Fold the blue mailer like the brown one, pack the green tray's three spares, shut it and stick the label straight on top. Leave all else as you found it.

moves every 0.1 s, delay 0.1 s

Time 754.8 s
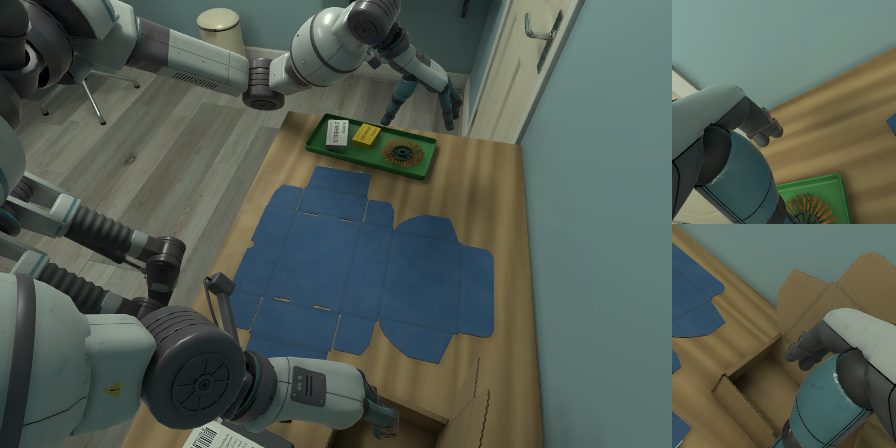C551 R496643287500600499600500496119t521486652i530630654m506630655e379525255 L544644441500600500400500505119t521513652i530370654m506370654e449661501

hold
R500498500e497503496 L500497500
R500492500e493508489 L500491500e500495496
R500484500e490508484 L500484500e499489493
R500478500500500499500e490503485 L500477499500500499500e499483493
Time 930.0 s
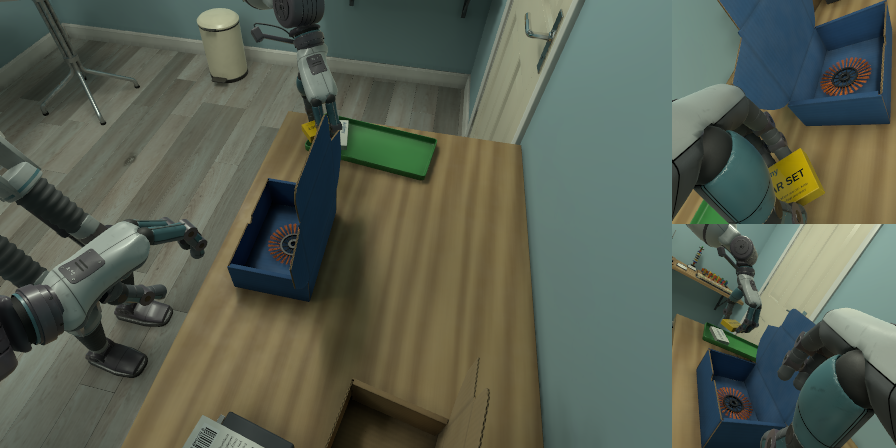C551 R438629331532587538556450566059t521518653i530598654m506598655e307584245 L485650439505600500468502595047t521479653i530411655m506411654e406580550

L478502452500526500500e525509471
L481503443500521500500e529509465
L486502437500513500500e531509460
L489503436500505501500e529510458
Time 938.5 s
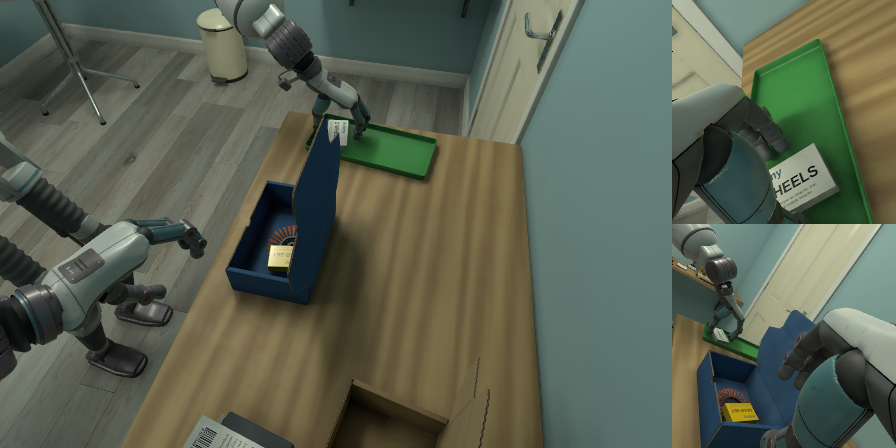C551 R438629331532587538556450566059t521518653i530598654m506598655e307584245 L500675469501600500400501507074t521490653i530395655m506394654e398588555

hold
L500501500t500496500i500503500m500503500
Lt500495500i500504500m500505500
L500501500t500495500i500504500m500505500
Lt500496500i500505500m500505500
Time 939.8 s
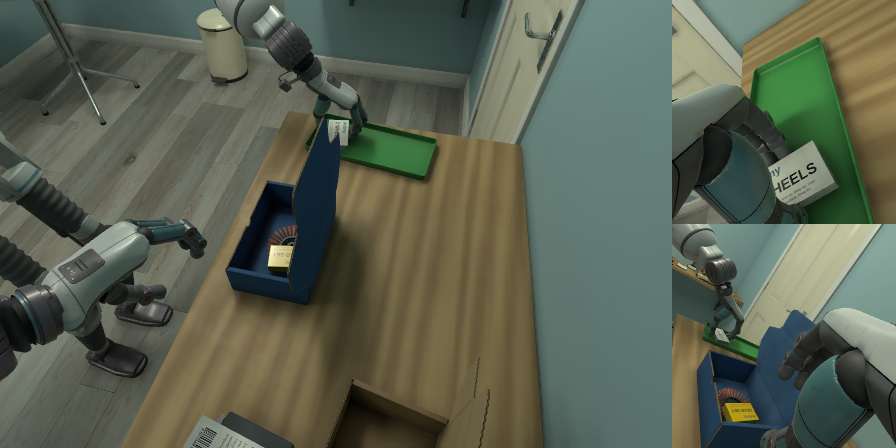C551 R438629331532587538556450566059t521518653i530598654m506598655e307584245 L500676469501600500400501507053t521481653i530408655m506409655e398589555

L500492500t500489499i500506499m500501500
L500482500m500502500e500490504
L500474500t501490499i500507499m500504500e499486505
L499472499t501490499m500504499
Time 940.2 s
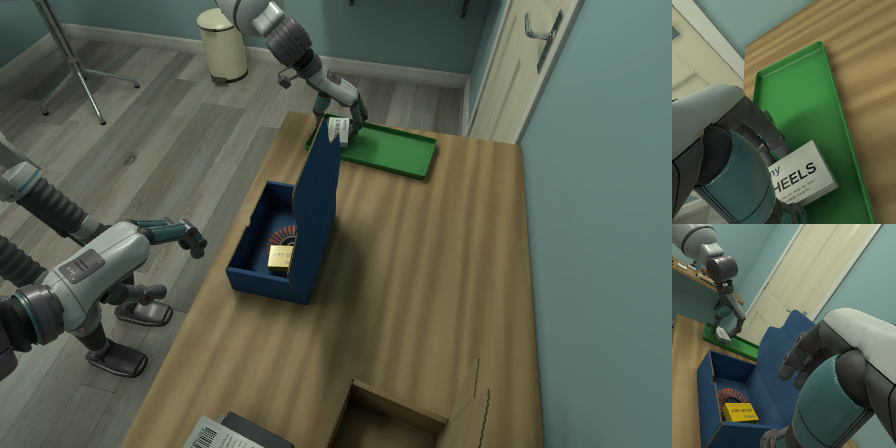C551 R439629331532587538556450566059t521518653i530598654m506598655e307584245 L500671470501600500400501507051t521479653i530408655m506408655e398585556

L500481499
L500494500
hold
hold
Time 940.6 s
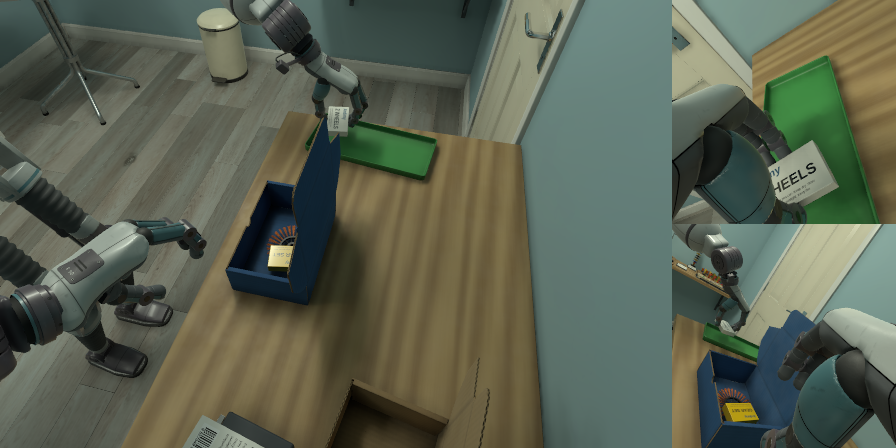C551 R438629331532587538556450566059t521518653i530598654m506598655e307584245 L500664469501600500400501507050t521479653i530409655m506408654e398584556

L492483486500511500500
L485468472500522500500
L483469466500527499500
L484482466501529499500
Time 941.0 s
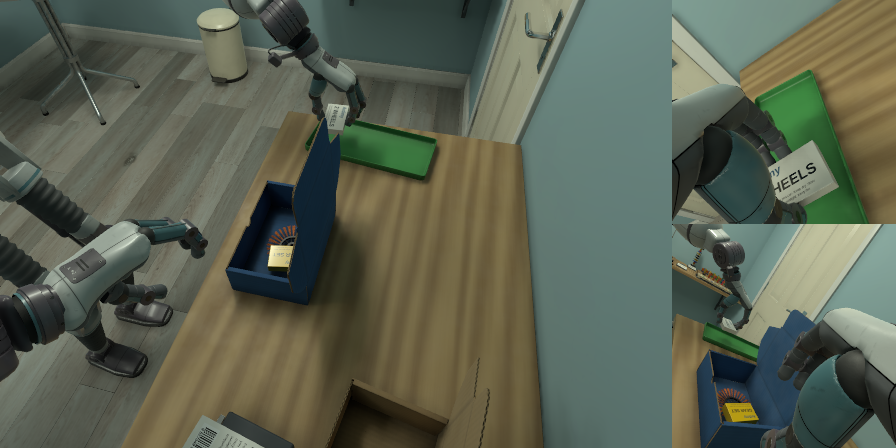C551 R439628331532587538556450566059t521518653i530598654m506598655e307584245 L496656462502600500404502527050t521479653i530409655m506408654e398580558

L486490467501530500500
L488491468500531500500e510493494
L487494469500530500500e511493493
L486494470500530500500
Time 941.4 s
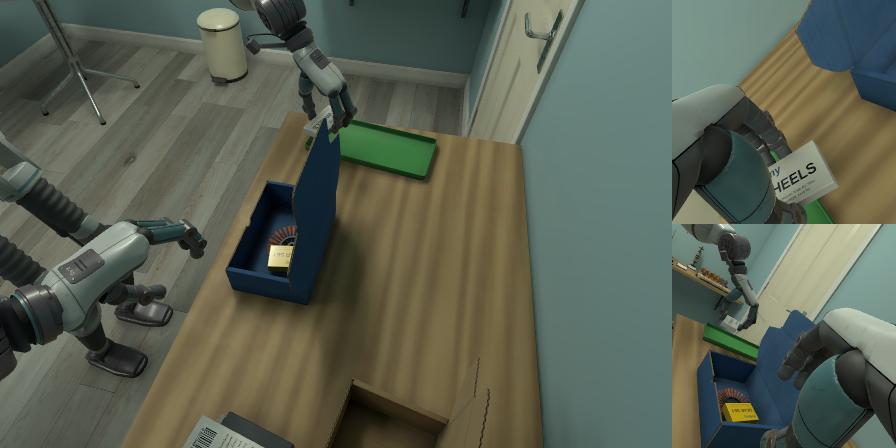C551 R439629331532587538556450566059t521518653i530598654m506598655e307584245 L490652449503600501424502565050t521479653i530409655m506408654e401578555

L485495471500530500500
L485498472500530500500
L484500473500530500500
L484500471500530500500
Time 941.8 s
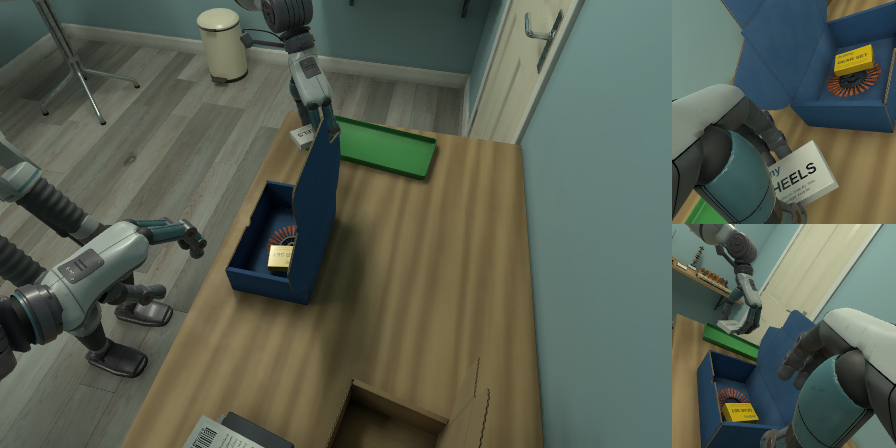C551 R438629331532587538556450566059t521518653i530598654m506598655e307584245 L484650437505600501459501591050t521479653i530409655m506408654e407579550

L484501466500530500500
L483502457500528500500e526509469
L486503447500520500500e530508463
L491503439501511500500e531508458
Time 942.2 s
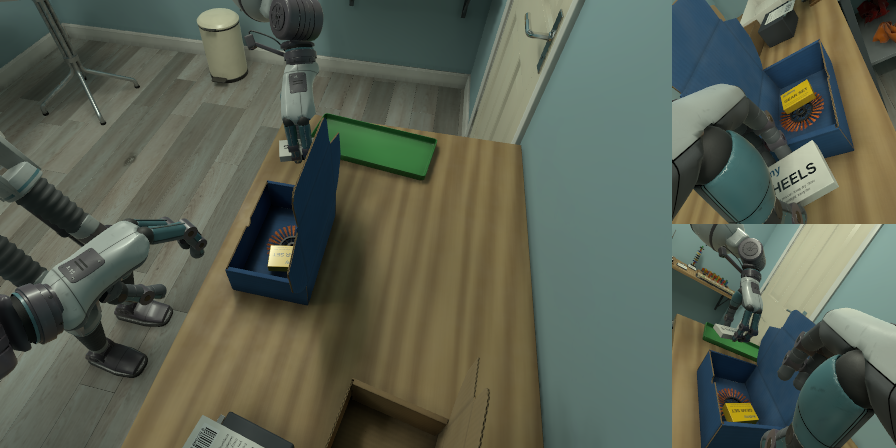C551 R438629331532587538556450566059t521518653i530598654m506598655e307584245 L477651421506600499499501600050t521479653i530409655m506408654e417583538

L493504436501504501500e529509455
L495503438e526508456
L498514449t502490499e519511462
L501528463e513516468
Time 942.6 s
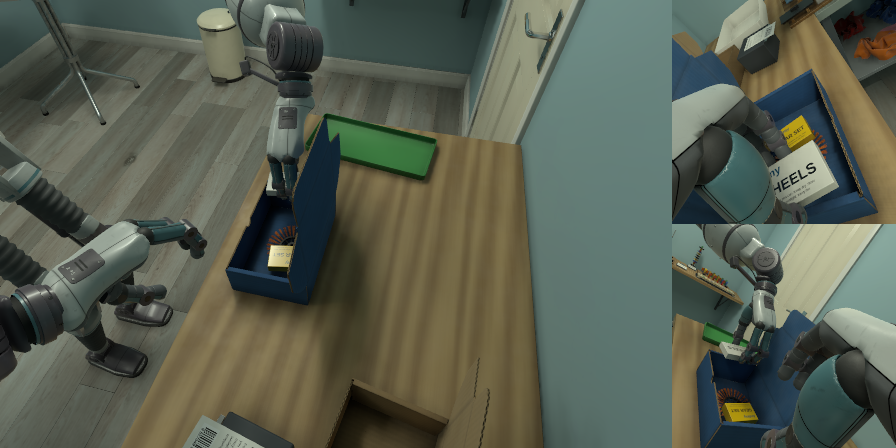C551 R438629330532587538556450566059t521518653i530598654m506598655e307584245 L474652395505600499505500600050t521479653i530409655m506408654e428587520

L505538480e505519479
L507543493e499521487
L505537500e496518494
L502524501e497511498
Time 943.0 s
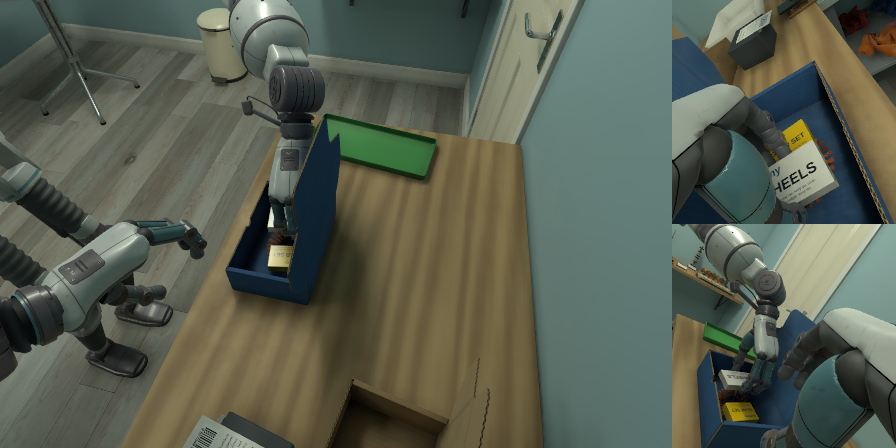C551 R439629331532587538556450566059t521518653i530598654m506598655e307584245 L476668387504600500505500600050t522479653i530409655m506409654e429594512

L499512501
hold
hold
hold
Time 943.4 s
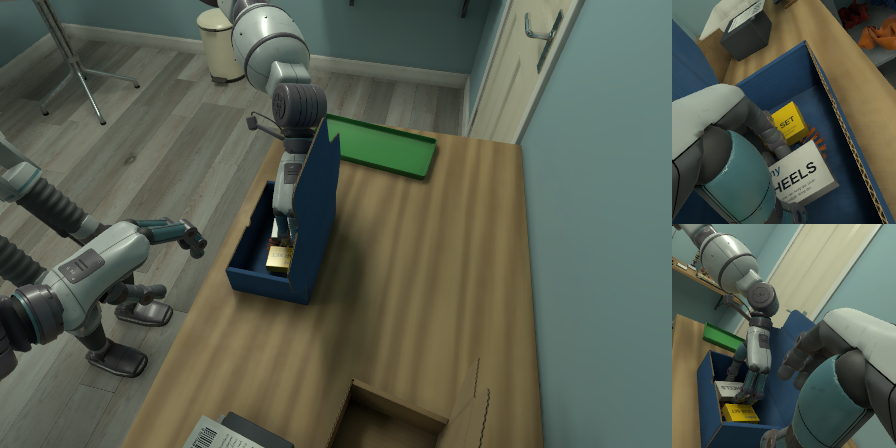C551 R438628331533587538556450566059t521518653i530598654m506598655e307584245 L476673387505600499505501600050t522479653i530409655m506409654e429596512

Rt500499500i500501500m500501500 L501501501t500492499i499505499m500502499
L500502500t500497500i500502500m500501500
L500501500t500501500i500499500m500499500
R501500500 L500497500
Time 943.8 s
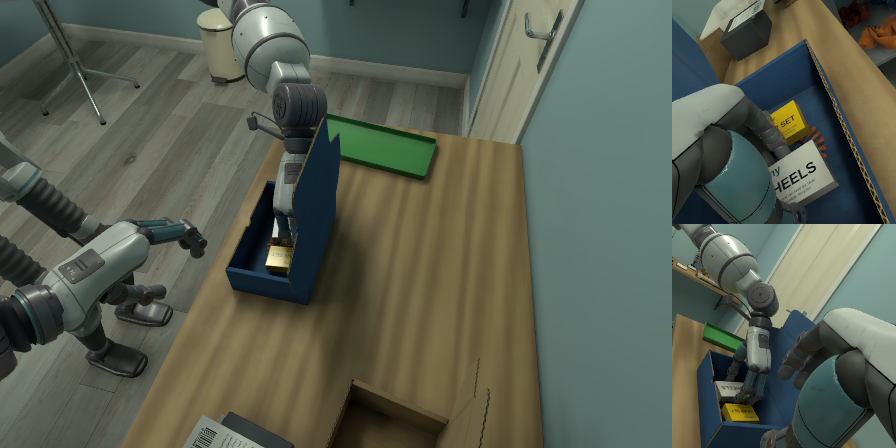C551 R438629331532587538556450566060t521518653i530599654m506599655e307584245 L477673387505600499505501600051t522480653i530408655m506408654e429596512

R507498500498494497500 L498481498t500501500i500499500m500499500
R514496501496489495500 L496462496i500499500m500499500
R518495502496486494500 L491451493t500503500i500497500m500497500e505477506
R518496502496485494500 L485451494500499500500t500504500i500494500m500494500e503475508
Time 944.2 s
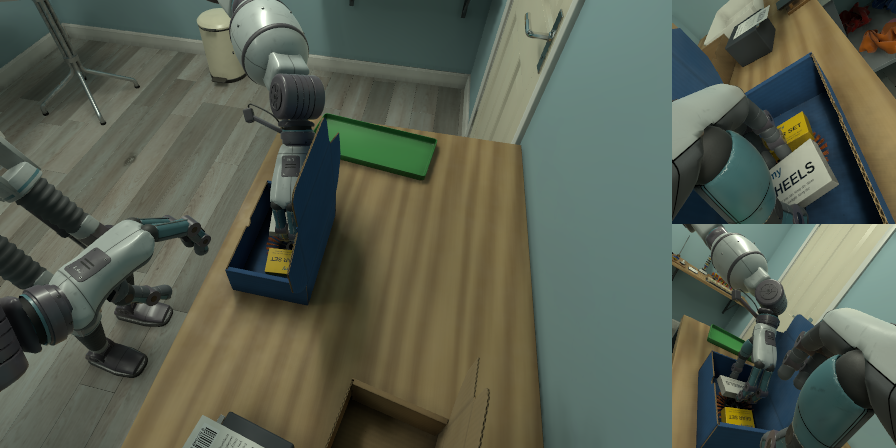C551 R442627331533586539547450573061t521518653i530599654m506599655e314590247 L475662386505600499505501600054t522481653i530407655m506407654e430590514

R517496502496485494500 L485455510499496500500t500502500e496477522
R517495501496486494500 L489459530499494499500e487478536
R517496503496486494500 L490465543499493499500t500499500e481481543
R518494503495486494500 L494464545499494499500e477480544
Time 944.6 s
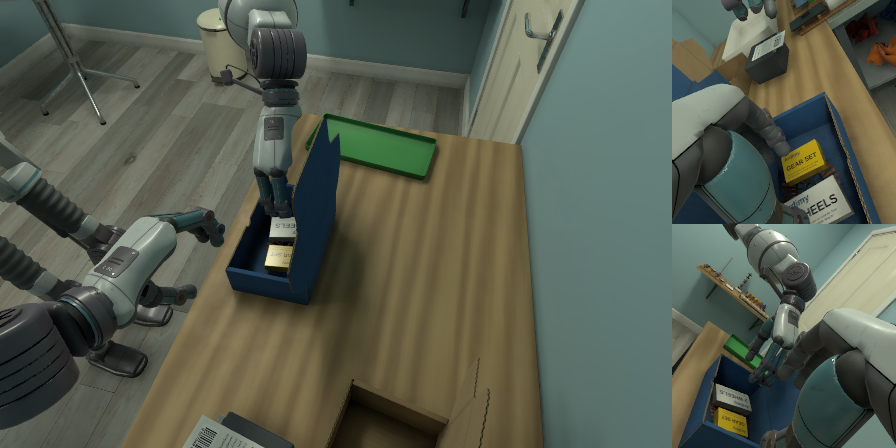C551 R450626331532585541525451583061t521518653i530599654m506599655e326597251 L470644392507600499499501600062t522484653i530401655m506401655e426581527

R518496502495486494500 L498467545497498499500e475484541
R519495501495486494500 L504466540495505497500e475487536
R518497501495486494500 L512473530493514495500e483496523
R518496502496486494500 L520480518491522494500e492504509
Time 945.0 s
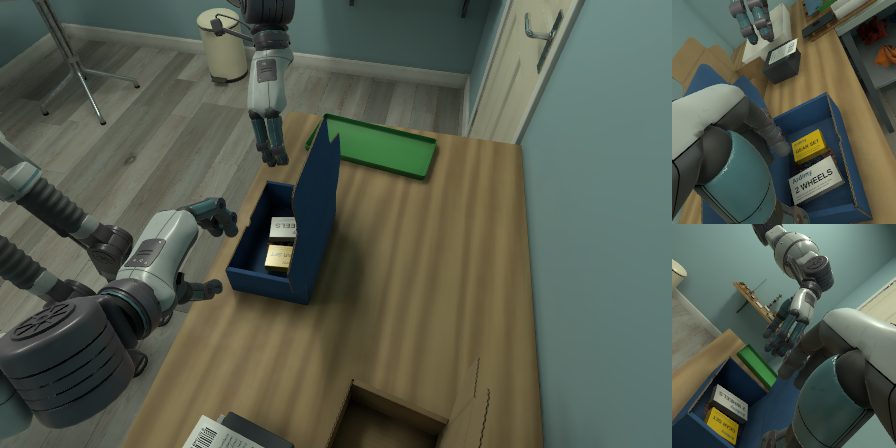C551 R457624332531585542502455589061t521518653i530599654m506599655e340600256 L469629410511599493500507600062t522483653i530401655m506401655e416575542

R518497502496486494500 L524488510490525494500
R520494501495486494500 L526489505490526494500
R519496501495486495500 L525493503490526494500
R518496501495486494500 L525493503490526493500
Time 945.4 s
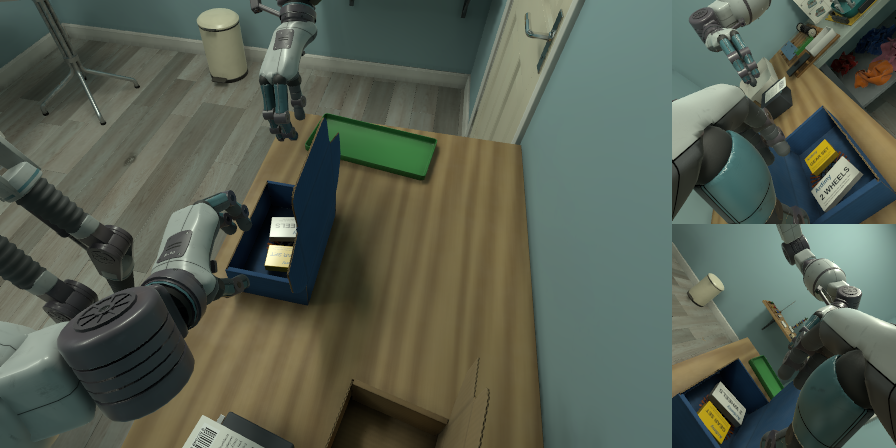C551 R465622333530585544479461590061t521518653i530599654m506599655e354601263 L479623413515595474537519591062t522483653i530401655m506401655e418581538

R517496502495486494500 L525492503491526493500e517510474
R517495502495486494500 L525492502491526493500e520506469
R518495501495486494500 L525491502491526493500e521505465
R517495501496488494500 L524492502491524494500e521503464
